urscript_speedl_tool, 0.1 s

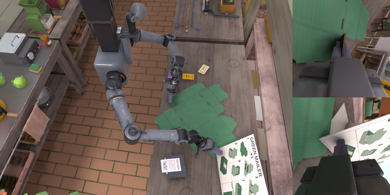R 331 1353 422, 82 47 -33, 45 -88 -16, 0. L 59 1379 824, -20 68 -70, -69 -61 -39, 8. Base. Camera 1408, -8 85 53, 100 9 0

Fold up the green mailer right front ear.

speedl(in_tool([0.000, 0.000, 0.000, 0.00, 0.00, 0.00]), a=5) # right
rq_move(241) # right
speedl(in_tool([-0.004, 0.012, 0.009, 0.00, 0.00, 0.00]), a=5) # left
rq_move(255) # left
set_base([0.000, 0.000, 0.00])
